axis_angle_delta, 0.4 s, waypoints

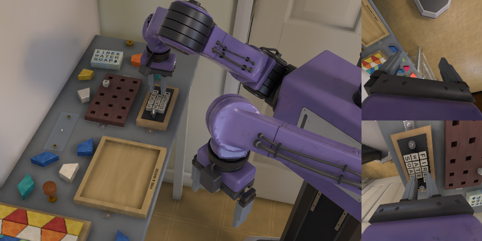R 143 -557 70, 0 0 -100, 57 -82 0, 25. L 418 -67 280, 0 0 -100, 0 100 0, 94. Camera 821 213 973, -50 -49 -71, -73 68 5

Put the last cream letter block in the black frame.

right position: 6.6 -12.8 0.4
left position: 0.0 0.0 0.0; rotation: 0.11 0.15 0.98 0.1
